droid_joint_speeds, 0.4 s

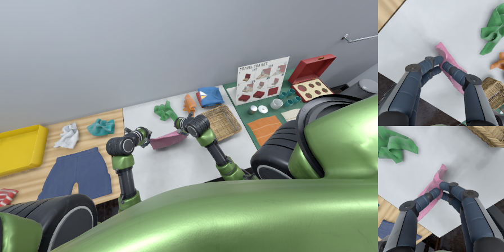R joints -25 -16 136 11 -73 158, 392 -63 995, 18 0 -98, -68 -72 -13, 0, tips 0 -10 144, 12 6 147, -12 4 147. L joints -7 -21 139 23 -77 143, 390 144 995, 18 0 -98, 70 -70 13, 0, tips 0 10 146, 12 -4 147, -12 -5 146. Torso joints 697. Base. Camera 91 -17 1682, 42 -12 -90, -27 -96 0

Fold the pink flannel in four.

[-0.11, -0.17, -0.08, -0.11, 0.18, 0.18, 1.00, 0.000, 0.000, 0.000, 0.000, 0.000, 0.000, 0.000, 0.000, 0.000, -0.05, -0.20, -0.08, -0.05, 0.23, 0.06, 1.00, 0.000, 0.000, 0.000, 0.000, 0.000, 0.000, 0.000, 0.000, 0.000, 0.000, 0.000, 0.000, 0.000]
